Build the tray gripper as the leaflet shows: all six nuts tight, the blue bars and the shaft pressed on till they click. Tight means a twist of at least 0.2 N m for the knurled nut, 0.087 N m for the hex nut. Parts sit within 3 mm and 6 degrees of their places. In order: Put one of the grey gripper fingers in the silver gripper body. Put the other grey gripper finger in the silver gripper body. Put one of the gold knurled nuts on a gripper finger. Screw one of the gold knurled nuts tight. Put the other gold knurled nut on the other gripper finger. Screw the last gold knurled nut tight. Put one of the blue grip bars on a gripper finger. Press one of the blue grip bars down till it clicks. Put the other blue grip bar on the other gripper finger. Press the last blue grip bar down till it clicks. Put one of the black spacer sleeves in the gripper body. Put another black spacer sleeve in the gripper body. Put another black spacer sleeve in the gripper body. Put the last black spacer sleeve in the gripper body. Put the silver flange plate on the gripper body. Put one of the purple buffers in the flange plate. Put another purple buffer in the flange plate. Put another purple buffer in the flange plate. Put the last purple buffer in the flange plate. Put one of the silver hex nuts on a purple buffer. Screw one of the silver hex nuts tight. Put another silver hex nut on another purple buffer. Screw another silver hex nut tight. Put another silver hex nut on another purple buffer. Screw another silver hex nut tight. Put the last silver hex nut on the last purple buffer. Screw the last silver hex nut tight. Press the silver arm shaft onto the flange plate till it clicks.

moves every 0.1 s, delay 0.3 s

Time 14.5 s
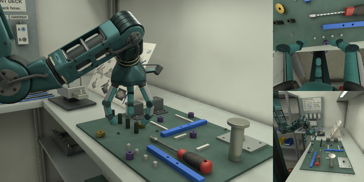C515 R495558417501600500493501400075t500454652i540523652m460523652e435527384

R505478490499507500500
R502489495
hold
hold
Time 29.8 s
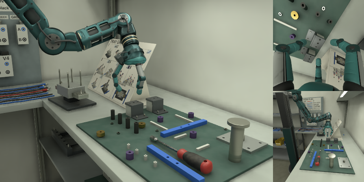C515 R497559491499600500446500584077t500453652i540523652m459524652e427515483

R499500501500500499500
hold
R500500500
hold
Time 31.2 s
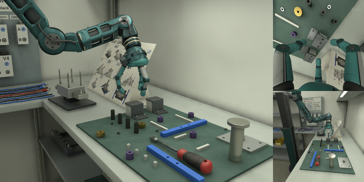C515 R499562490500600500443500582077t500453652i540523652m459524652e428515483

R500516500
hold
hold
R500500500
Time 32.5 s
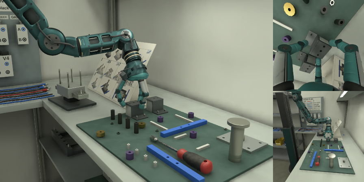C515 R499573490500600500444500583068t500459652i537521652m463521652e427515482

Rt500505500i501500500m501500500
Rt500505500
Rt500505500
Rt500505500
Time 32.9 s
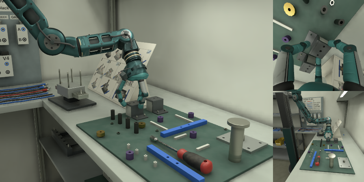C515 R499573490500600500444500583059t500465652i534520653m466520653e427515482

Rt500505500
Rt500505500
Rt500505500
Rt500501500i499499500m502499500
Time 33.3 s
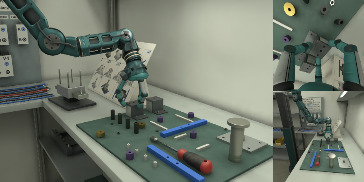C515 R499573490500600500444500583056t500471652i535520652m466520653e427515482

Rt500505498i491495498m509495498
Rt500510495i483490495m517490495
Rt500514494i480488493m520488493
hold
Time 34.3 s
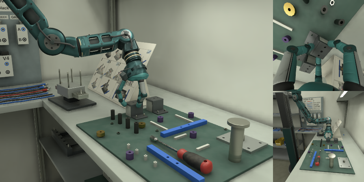C515 R499573490500600500444500583048t500478651i533519652m468518652e427515482

R500463500
R502453500500502500500
R505449501500504500500
R510456502500510500500
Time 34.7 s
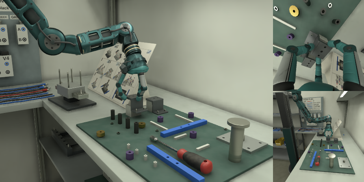C515 R499565490500600500444500583048t500478651i533519652m468518652e427515483

R515471504500516501500
R519484505501519501500
R521491506502519501500
R521494506502519500500
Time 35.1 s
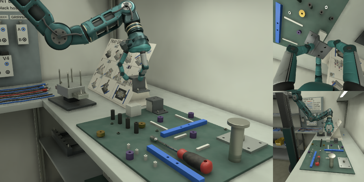C515 R501547491500600500452500588048t500478651i533519652m468518652e433511484

R520494506501520499500
R518495505501520498500
R517496504501520498500
R516497503502519497500
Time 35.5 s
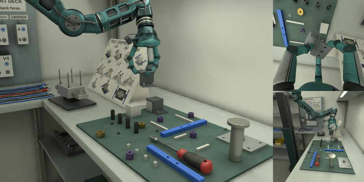C515 R510543493500600503478497598048t500478651i533519652m468518652e444500488

R515497503502519496500t500509496i480490493m520490492
R513498502502519496500
R512498501503519495500
R511499501503519495500
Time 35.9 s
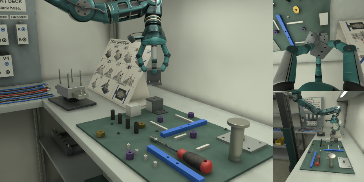C515 R517542495504600504506496600048t500478651i533519652m468518652e453488490

R509499501504518495500i480490493m520490493
R509498501504518494500i480490493m520490493
R508499500504518494500i480490493m520490493
R507499500504519495500i480490493m520490493
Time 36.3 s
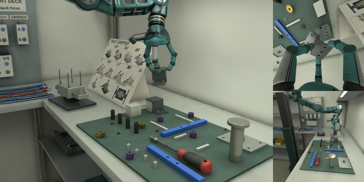C515 R523542495512599505533491594048t500478651i533519652m468518652e458479490

R507499500505519495500i480490493m520490493
R507499500506518495500i480490493m520490492
R506500500506518496500i480490493m520490492
R505500500506518496500i480490493m520490492
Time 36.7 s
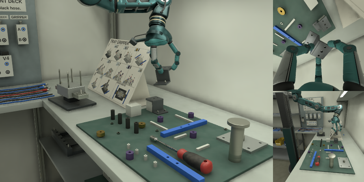C515 R526541496522597507555482581048t500478651i533519652m468518652e460475489

R505500500506518496500i480490493m520490493
R504501500507518497500i480490493m520490493
R504501500507518497500i480490493m520490493
R504501499507518497500i480490493m520490493
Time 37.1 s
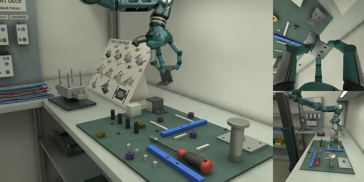C515 R529541496530595508573472562048t500478651i533519652m468518652e461474487

R504502499507518496500i480490493m520490493
R504502499508517496500i480490493m520490493
R502503499509517496500t500509497i480490493m520490493
R502503499509517495500i480490493m520491493
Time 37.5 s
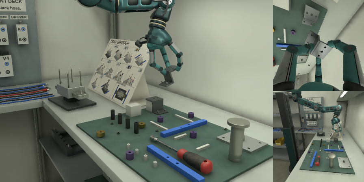C515 R531542496537593508585463538048t500478651i533519652m468518652e461476484

R500504499509516495500i480490493m520491493
R498503498510516494500t500509496i480490493m520491493
R495502497510516494500i480490493m520491493
R492502497511515494500i480490493m520491493
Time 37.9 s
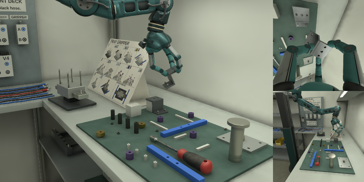C515 R532543495545589509588454511048t500478651i533519652m468518652e458484481

R489501496511515494500i480490493m520491493
R484500495512515494500i480490493m520491493
R479498495512514494500i480490493m520491493
R475496494512514494500i480490493m520491493
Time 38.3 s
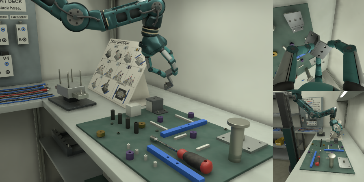C515 R530544494554583510584448484048t500478651i533519652m468518652e450496477

R471495494512514496500i480490493m520491493
R468495494513514498500i480491493m520491493
R466496493513515499500i480491493m520491493
R466497493512515501500i480491493m520491493
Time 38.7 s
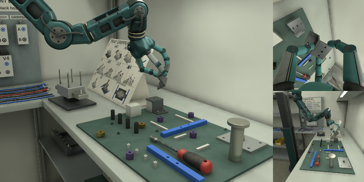C515 R521543492563577511573446458048t500478651i533519652m468518652e438509472

R466497493512515504500i480491493m520491493
R467497494512514505500i480491493m520491493
R468498495511514507500i480491493m520491493
R469498496511514508500i479491493m520491493
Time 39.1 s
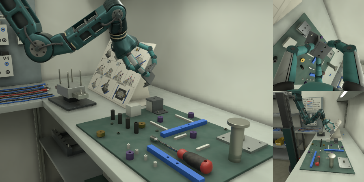C515 R507541489566575511562455435048t500478651i533519652m468518652e423519469

R469498498510515509500i479491493m520491493
R469498500509515509500i479491493m520491493
R470497502509514510500i479491493m520491493
R470496505509513511500i479491493m520491493
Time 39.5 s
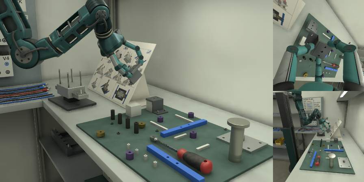C515 R494541487560579510550473417048t500478651i533519652m468518652e413524467

R470496509508513512500i479491493m520491493
R469495513507513513500i479491493m520491493
R469494518506512514500i479491493m520491493
R467493525505512515500i479491493m520491493
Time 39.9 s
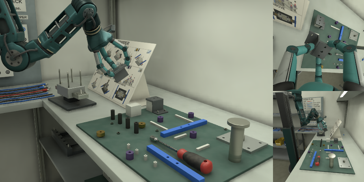C515 R481539489550586510534491407048t500478651i533519652m468518652e405526467

R465492531505511516500i479491493m520491493
R464491537504508515500i479491493m521491493
R464491542502504513500i479491493m521491493
R465492545501499511500i479491493m521491493
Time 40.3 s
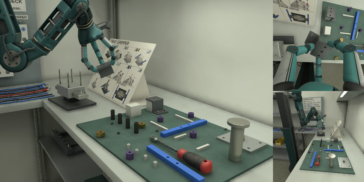C515 R467537497533594510517504402048t500478651i533519652m468518652e402527468

R465493546500495508500t500508497i479491493m521491493
R466495547500490506500i479491493m521491493
R465497546499487504500i479491493m521491493
R464499545499484503500i479491493m521491493
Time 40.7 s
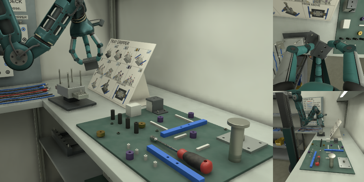C515 R452534515517598511513509401048t500478651i533519652m468518652e402527473

R462500544499482502500i479491493m521491493
R460502542499481503500i479491493m521491493
R459504540498481503500i479491493m521491493
R458508537496482503500i479491493m521491493
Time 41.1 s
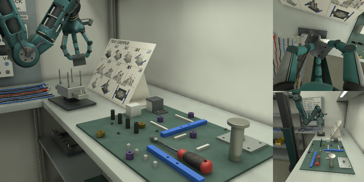C515 R437533534510599511531507405048t500478651i533519652m468518652e402526481

R459515534495483503500i479491493m521491493
R467525526494486503500i479491493m521491493
R476535518494490503500i479491493m521491493
R488542509496495502500i479491493m521491493
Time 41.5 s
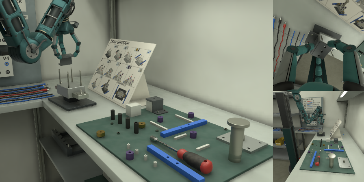C515 R420536550503600507554504416048t500478651i533519652m468518652e400524490

R496545502i479491493m521491493
R500539498i479491493m521491493
R501530498i479491493m521491493
R501516500i479491493m521491493
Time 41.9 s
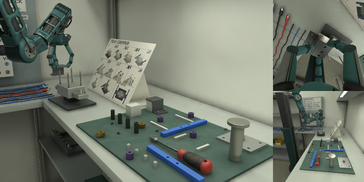C515 R411551557500600499563500423048t500478651i533519652m468518652e396524493

Ri479491493m521491493
Ri479491493m521491493
Ri479491493m521491493
R501500499i479491493m521491493
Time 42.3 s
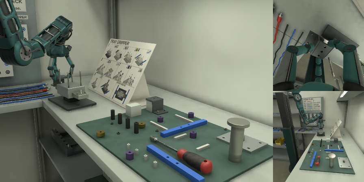C515 R411561557500600500563500423048t500478651i533519652m468518652e394526488

R500505501498500499500i479491493m521491493
R500510502497500499500i479491493m521491493
R500510502497500500500i479491493m521492493
R500509501i479491493m521492493
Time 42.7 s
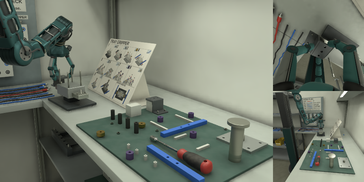C515 R411561557500600500563500423048t500478651i533519652m468518652e394526488

R500507501i479491493m521492493
R500506500i479491493m521492493
Ri479491493m521492493
Ri479491493m521492493
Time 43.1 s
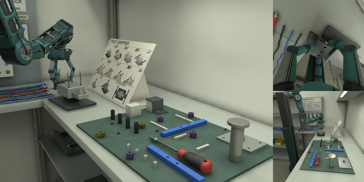C515 R411566557500600496563497423048t500478651i533519652m468518652e394526489

Ri479491493m521492493
Ri479491493m521492493
R500501499i479491493m521492493
R500504499501500500500i479491493m521492493
R500508499502500500500i479491493m521492493
R500509500502500500500i479491493m521492493
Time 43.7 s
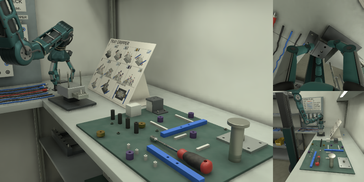C515 R411567557500600497563497423048t500478651i533519652m468518652e394526488

R500507500502500500500i479491493m521492493
Ri479491493m521492493
Ri479492493m521492492
R500501500i479492493m521492492
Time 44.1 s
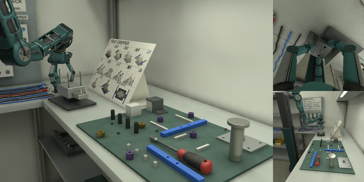C515 R411570557500600498563499423048t500478651i533519652m468518652e393526487

Ri479492493m521492492
Rt500506498i484494495m516494495
R500501500t500502499i494498499m506498499
Rt500499500i501500500m500500501
Rt500499500m499501500
Rt500498500i501501500m499501500
Rt500497500i502501500m498501500
Rt500492500i505503500m495503500
Rt500482501i511506501m489506500
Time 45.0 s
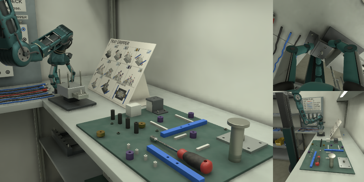C515 R411570557500600500563500423052t500476652i535520652m466519652e393526486

Rt500480501i511506501
R500500500i506504500m494504500
Ri501500500m499501500
Ri498499500m502499500
